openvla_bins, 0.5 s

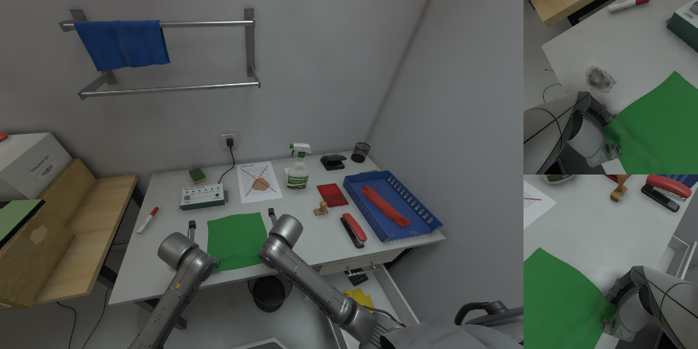R 16 298 720, -65 57 51, 74 31 59, 27, tips 15 29 134, 24 72 135, 7 72 135, -11 72 131. L -180 323 693, 62 40 68, 77 -50 -40, 27, tips 15 -29 134, 25 -72 135, 7 -72 136, -11 -72 131. Base. Head -11 43. Camera 1476, 0 -73 -68

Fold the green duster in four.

134 127 129 135 152 108 63 128 128 128 129 126 128 128 128 128 128 128 128 122 129 127 121 104 148 64 128 127 128 128 128 128 128 128 128 128 128 128 128 128 128 128 128
